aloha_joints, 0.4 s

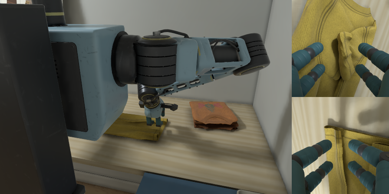R joints 90 51 -125 141 -157 76 107, 399 -156 52, 61 0 -79, -79 -1 -61, 22, tips 19 -19 131, 19 19 131, -19 20 131, -19 -20 131. L joints 97 16 -120 126 -114 96 140, 357 119 60, 39 42 -82, 78 32 54, 48, tips 19 32 131, 19 -32 131, -19 -32 131, -19 32 131. Torso joints 677. Base. Camera -358 -349 465, 88 28 -38, 30 -95 -2
[1.691, 0.277, -2.102, 2.198, -1.996, 1.677, 2.438, 0.43, 0.019, 0.032, 0.131, 0.019, -0.032, 0.131, -0.019, -0.032, 0.131, -0.019, 0.032, 0.131, 1.577, 0.896, -2.182, 2.456, -2.744, 1.325, 1.859, 0.20, 0.019, -0.019, 0.131, 0.019, 0.019, 0.131, -0.019, 0.020, 0.131, -0.019, -0.020, 0.131, 0.677, 0.000, 0.000, 0.000]

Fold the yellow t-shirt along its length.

[1.714, 0.489, -2.032, 2.235, -1.959, 1.510, 2.328, 0.45, 0.019, 0.033, 0.131, 0.019, -0.033, 0.131, -0.019, -0.033, 0.131, -0.019, 0.033, 0.131, 1.577, 0.896, -2.182, 2.456, -2.744, 1.325, 1.859, 0.20, 0.019, -0.020, 0.131, 0.019, 0.019, 0.131, -0.019, 0.020, 0.131, -0.019, -0.019, 0.131, 0.677, 0.000, 0.000, 0.000]
